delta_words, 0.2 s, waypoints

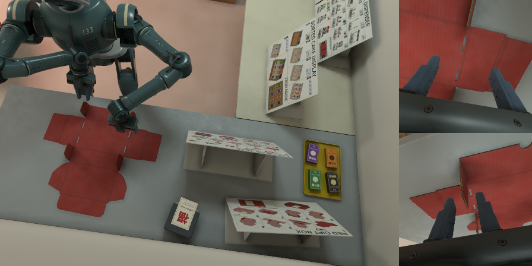R -437 1216 618, -9 88 -46, 98 1 -18, 30. L -229 1216 465, 0 100 1, 98 0 -19, 73. Base. Camera 1313, 7 93 35, 100 -8 0

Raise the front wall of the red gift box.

R left 1 down 1 tipaway 0 L left 4 down 5 near 21 tipnear 1 open 15 B500500500
